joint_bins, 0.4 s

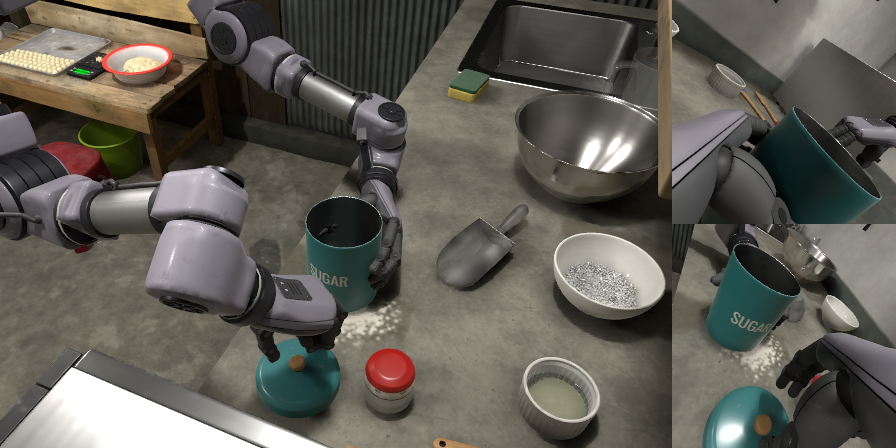R joints 31 14 81 43 -90 -50, 595 -290 80, 0 0 -100, 59 81 0, 50, tips 15 15 125, 23 80 126, 5 80 126, -11 40 66, -27 37 59. L joints 40 -12 39 76 -64 -14, 586 -113 73, -37 -91 -19, -93 38 0, 96, tips 15 9 124, 26 -108 122, 5 -106 125, -16 -105 122, -39 -98 105. Torso joints 649. Base. Camera 801 -659 650, -29 69 -67, 92 39 0

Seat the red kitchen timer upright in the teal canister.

140 115 119 94 144 167 206 128 120 128 129 135 128 128 135 128 128 128 128 128 128 128 128 128 128 128 128 128 228 128 128 128 128 127 128 128 128 128 128 128 128 128 128 128 128 128 128 128
